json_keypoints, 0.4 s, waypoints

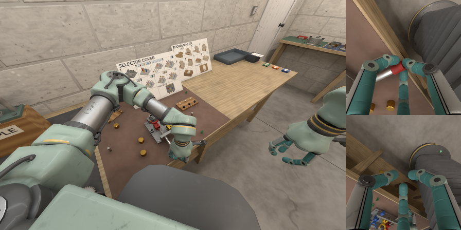R 376 -300 992, 0 0 -100, -88 47 0, 23, tips 0 -20 147, 16 10 146, -16 9 146. L 335 47 847, 0 0 -100, -64 -77 0, 13, tips 0 6 146, 15 -8 147, -17 -9 147. Base. Head 15 46. Camera 103 19 1379, 67 18 -72, 26 -97 0
{"right": {"points": [375.8, -300.5, 1112.3, 394.7, -310.4, 992.3, 357.2, -290.3, 992.3], "thumb": [0.0, -20.0, 146.8], "index": [16.5, 9.6, 146.4], "middle": [-16.4, 9.4, 146.3]}, "left": {"points": [335.5, 47.1, 966.9, 325.0, 34.9, 846.9, 346.0, 60.1, 846.9], "thumb": [0.0, 6.4, 146.3], "index": [15.1, -8.2, 146.7], "middle": [-17.4, -9.4, 146.7]}, "base": [0.0, 0.0, 0.000], "head": [0.263, 0.806]}

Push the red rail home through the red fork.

{"right": {"points": [376.0, -300.4, 1112.3, 395.0, -310.5, 992.3, 357.0, -290.1, 992.3], "thumb": [0.0, -20.5, 146.9], "index": [16.5, 9.5, 146.2], "middle": [-16.5, 9.5, 146.2]}, "left": {"points": [335.6, 47.1, 966.9, 329.2, 39.8, 846.9, 341.9, 55.2, 847.0], "thumb": [0.0, -0.6, 141.3], "index": [2.9, -2.0, 140.0], "middle": [-4.4, -2.4, 139.7]}}
